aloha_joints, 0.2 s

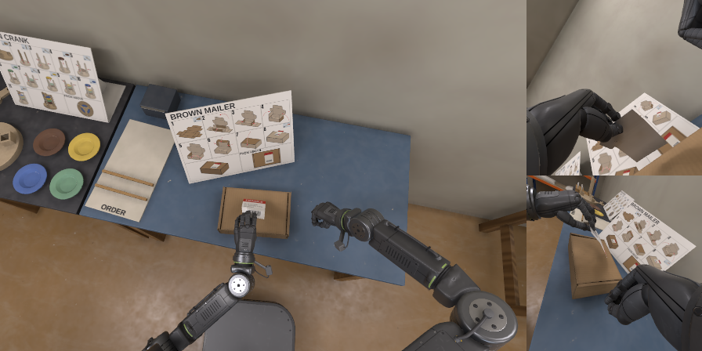R joints 101 60 -125 107 109 -28 -11, 485 -193 162, -15 15 -98, 70 72 0, 0, tips 8 33 101, 17 39 104, 3 41 105, -10 42 102, -23 44 92. L joints -2 7 -45 110 94 45 -100, 488 8 179, 88 0 -47, -47 0 -88, 0, tips 12 -35 104, 19 -42 105, 2 -44 105, -10 -41 100, -24 -40 92. Torso joints 783. Base. Camera 271 -35 1098, 36 2 -93, 8 -100 1
[-0.030, 0.125, -0.780, 1.921, 1.649, 0.789, -1.747, 0.00, 0.012, -0.035, 0.104, 0.019, -0.042, 0.105, 0.002, -0.044, 0.105, -0.010, -0.041, 0.100, -0.024, -0.040, 0.092, 1.761, 1.041, -2.175, 1.862, 1.898, -0.489, -0.196, 0.00, 0.008, 0.033, 0.101, 0.017, 0.039, 0.104, 0.003, 0.041, 0.105, -0.010, 0.042, 0.102, -0.023, 0.044, 0.092, 0.783, 0.000, 0.000, 0.000]

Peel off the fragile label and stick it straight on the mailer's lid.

[-0.017, 0.119, -0.792, 1.911, 1.657, 0.795, -1.752, 0.00, 0.017, -0.056, 0.094, 0.016, -0.029, 0.098, 0.004, -0.036, 0.100, -0.010, -0.041, 0.100, -0.023, -0.040, 0.092, 1.760, 1.040, -2.175, 1.862, 1.898, -0.488, -0.196, 0.00, 0.009, 0.033, 0.101, 0.017, 0.039, 0.104, 0.003, 0.040, 0.105, -0.010, 0.042, 0.102, -0.023, 0.044, 0.092, 0.784, 0.000, 0.000, 0.000]
